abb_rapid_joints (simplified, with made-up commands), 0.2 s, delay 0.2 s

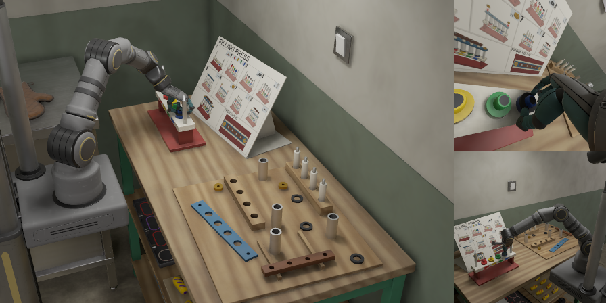R joints -43 38 9 85 -48 64 116, 461 316 101, 3 4 -100, 77 -64 0, 19, tips 14 17 91, 14 60 91, 5 37 53. Torso joints 582. Base. Camera -32 -1399 1085, 30 79 -54, 93 -36 0
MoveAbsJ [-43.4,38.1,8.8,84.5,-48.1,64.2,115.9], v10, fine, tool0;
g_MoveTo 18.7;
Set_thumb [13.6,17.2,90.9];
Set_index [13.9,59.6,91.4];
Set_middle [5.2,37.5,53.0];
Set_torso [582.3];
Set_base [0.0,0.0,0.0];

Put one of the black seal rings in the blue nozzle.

g_MoveTo 20.4;
Set_thumb [13.6,16.2,90.9];
Set_index [13.9,61.2,91.6];
Set_middle [5.2,37.0,53.6];
Set_base [0.2,0.0,0.0];
